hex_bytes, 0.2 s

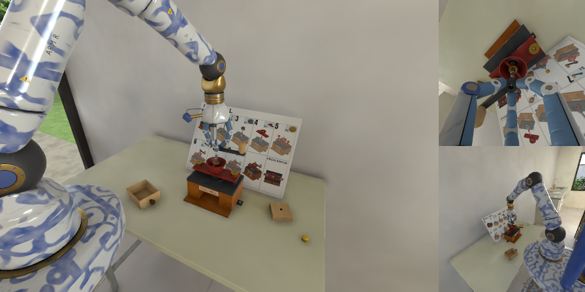R 3 311 593, 8 100 1, 15 -2 99, 19, tips 0 -19 145, 15 8 144, -15 9 145. Base. Camera 530, 2 47 88, 100 -3 0

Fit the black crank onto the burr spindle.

8147FC86980B7FD805F7D800800800800800800800800800800800800
